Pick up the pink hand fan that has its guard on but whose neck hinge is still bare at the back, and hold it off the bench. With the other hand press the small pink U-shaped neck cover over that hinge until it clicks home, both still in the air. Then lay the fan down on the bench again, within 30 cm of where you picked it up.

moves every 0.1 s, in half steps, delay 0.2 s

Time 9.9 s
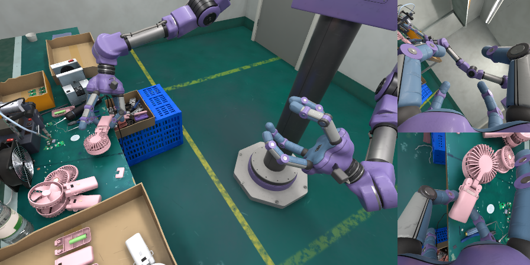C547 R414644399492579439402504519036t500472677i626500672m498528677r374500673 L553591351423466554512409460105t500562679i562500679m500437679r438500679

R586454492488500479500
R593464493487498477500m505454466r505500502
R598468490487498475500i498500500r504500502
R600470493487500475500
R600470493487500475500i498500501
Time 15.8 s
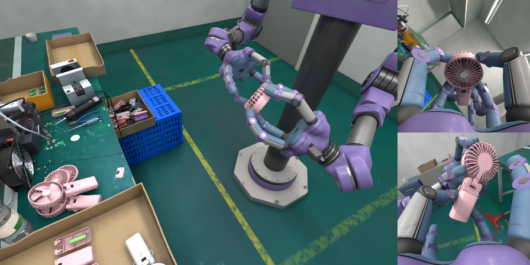C547 R546596382542515410456590494037t500472678i616500677m500529677r384500677 L541585359423464554515409461071t500546678i546500678m500455678r455500678

Rt500439496i518500487r484500489
Rt500471494m499537493r489500492
Rt500489496m499521494
Rt500495498
Rt500496499
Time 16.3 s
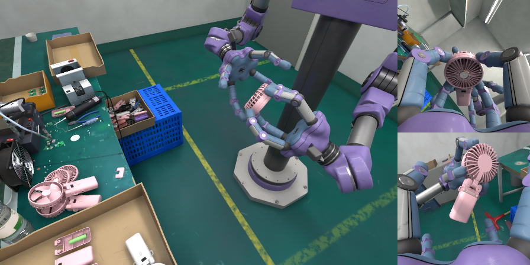C547 R546595382542515410456590494182t500395681i644500659m500596683r356500659 L541585359423465554515409462071t500546678i546500678m500455678r455500678

hold
Rt500498500
R497500505t500509500m500493500
R486496526t500513500m500488500
R474494546502502500500m500488500 Li449502469r551501469
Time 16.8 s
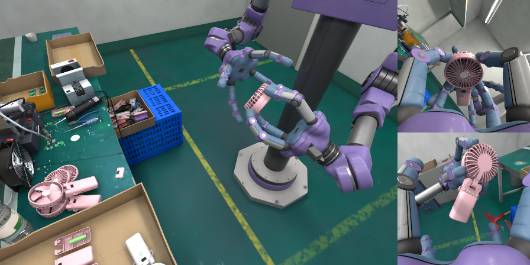C547 R546596382542515410456590494195t500389679i646500658m500609679r355500659 L541585359423465554515409462071t500546678i546500678m500455678r455500678

R460496551505504503500t500508499m500489499
R453498545505504505500t500506500m500489500
R441506526510508508500t500505500m500489500
R424518500518516512500t500506500m500488500
R413524477521520517500t500507500m500488500
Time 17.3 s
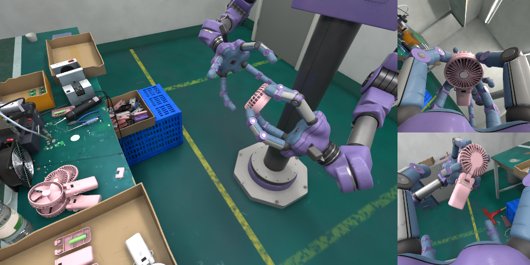C547 R538595392540518410454589498167t500405679i646500658m500592679r355500659 L541585359423465554515409462071t500546678i546500678m500455678r455500678

R411528465522520519500t500508500m500488500
R415530457524520520500t500508500m500488500
R414530455525522518500t500508500m500488500
R414530455525522518500t500508500m500488500
R414532455526522520500t500509500m500488500
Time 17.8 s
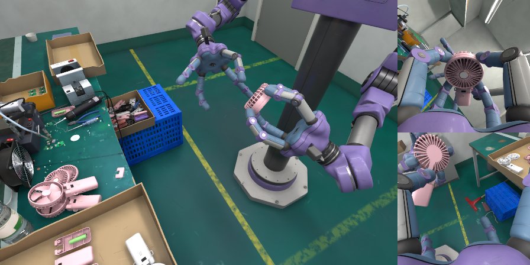C547 R516602387523540411444580521139t500416679i646500658m500574679r355500659 L541585360423465554515409462071t500546678i546500678m500455678r455500678

R416532453526522520500t500509500m500488500
R415530455526522520500t500508500m500488500
R415532455525522518500t500511500m500488500
R416532453525522518500t500512500m500488498
R418532454526522520500t500512500m500488494
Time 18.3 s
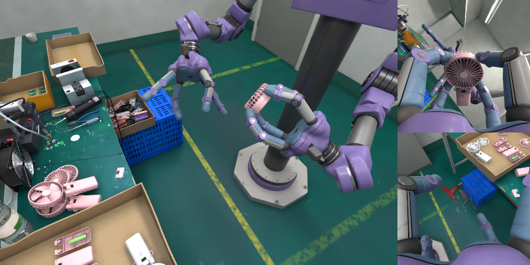C547 R492610376499560420438562548108t500429679i646500658m500557679r355500659 L541585359423465554515409462071t500546678i546500678m500455678r455500678

R418532454526522520500t500513500m500488490
R418532452526522520500t500513500m500493493
R418532452526522520500t500513496m500495493
R420532452526522520500t500513490m500496493
R418532452524522520500t500511488m500497495 Li449502469r551502469
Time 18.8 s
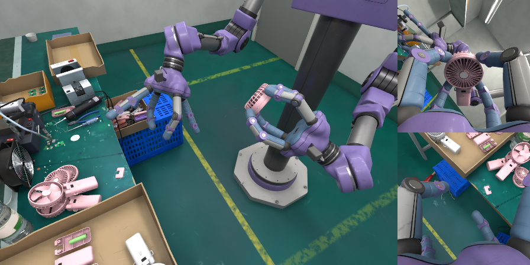C547 R469619365475574438441539570071t500448679i646500658m500539670r355500659 L541585359423465554515409462071t500546678i546500678m500455678r455500678

R422532453524522520500t500505494
R430534456522520519500t500504494
R439540460521516517500t500504499i499500500m500496498r500500499
R450550465517512514500t500498502i500500499m500500499r499500499
R463558472512510511500t500500499i501500499
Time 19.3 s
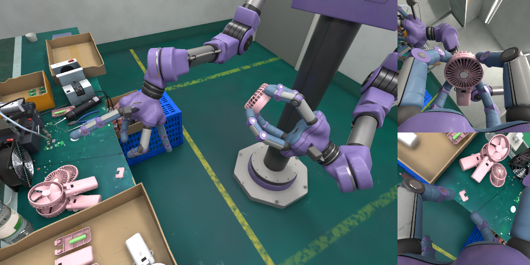C547 R446628354453580462451513586052t500463668i646500658m500535664r355500659 L541585359423465554515409462071t500546678i546500678m500455678r455500678

R481564482507506508500m500502501r495500496
R494562491505502505500t500502497m500501501r496500496
R501554494t500501498r498500498
R505542495
R505524497
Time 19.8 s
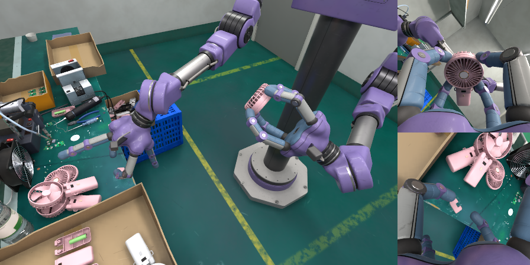C547 R436643349445579474458500591050t500465665i646500657m500535664r354500658 L541585359423465554515409462071t500546678i546500678m500455678r455500678

hold
hold
hold
R498518508500504502500
R495534515497508505500
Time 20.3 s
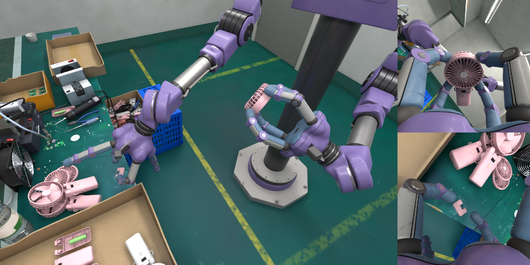C547 R436649349444579474457500590050t500466664i646500657m500535664r354500657 L541585359423465554515409462071t500546678i546500678m500455678r455500678

R495540515497508505500
R496534509499506504500
R499526504
R502520502
hold
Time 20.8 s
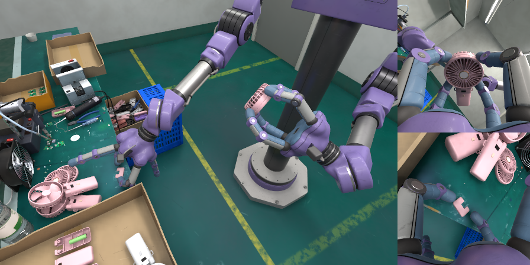C547 R435657351440577476462500593050t500466664i646500657m500535664r354500657 L541585359423465554515409462071t500546678i546500678m500455678r455500678

R502512502
hold
Rt500499502
hold
R503506505t500498503m498500501 Lt500463481i449503469m501549470r551503469
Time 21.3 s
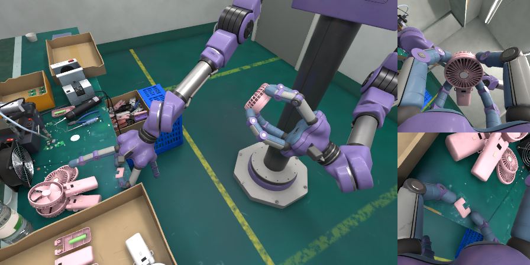C547 R435658351440576476462500593048t500467662i646500657m501534663r354500657 L541585360423465554515409462071t500546678i546500678m500455678r455500678

R505504505t500504501m498495500
Rt500504500m499495499
hold
Rm500494499
hold
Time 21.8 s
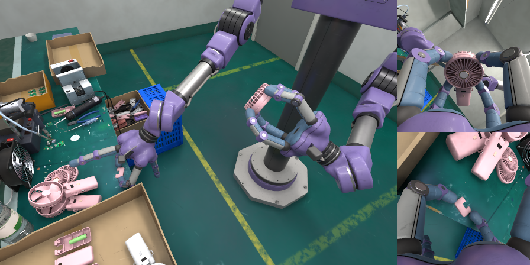C547 R435657351440576476462500593042t500470663i646500657m500531663r354500657 L541585359423465554515409462071t500546678i546501678m500456678r455500678

Rm500495500
Rt500506500m500499500
Rt500503499i499500501m500497498r501500501
Rt500508495i494500505m499489492r506500505
Rt500511492i493500506m499480486r507500506
